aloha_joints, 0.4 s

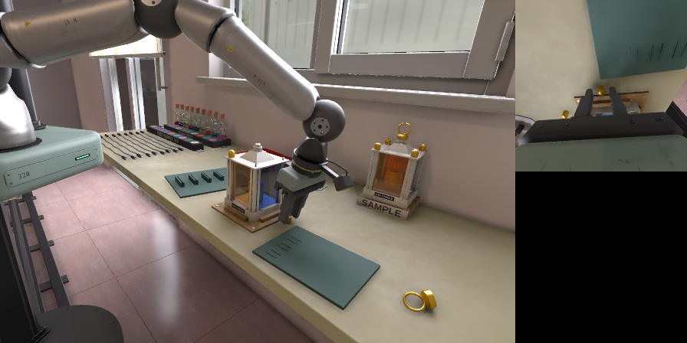R joints -20 68 -19 61 30 67 27, 653 151 762, -22 14 -97, -53 -85 0, 30. Torso joints 498. Base. Camera 715 -400 1052, -23 91 -33, 96 26 5
[-0.341, 1.183, -0.330, 1.064, 0.526, 1.177, 0.470, 0.27, 0.498, 0.000, 0.000, 0.000]

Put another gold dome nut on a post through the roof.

[-0.340, 1.189, -0.328, 1.064, 0.527, 1.170, 0.468, 0.27, 0.498, 0.000, 0.000, 0.000]
